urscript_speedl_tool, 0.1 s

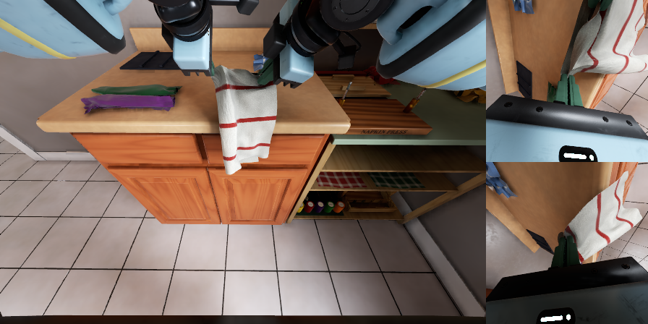R 46 144 378, -37 71 60, 0 64 -77, 2. L -74 129 386, 2 74 67, -2 67 -74, 2. Base. Head 0 49. Camera 1157, 0 75 66, 100 0 0

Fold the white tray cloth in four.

speedl(in_tool([0.019, -0.032, 0.049, 0.00, 0.00, 0.00]), a=5) # right
rq_move(244) # right
speedl(in_tool([0.000, -0.029, 0.063, 0.00, 0.00, 0.00]), a=5) # left
rq_move(255) # left
set_base([0.000, 0.000, 0.00])
set_head([0.00, 0.00])
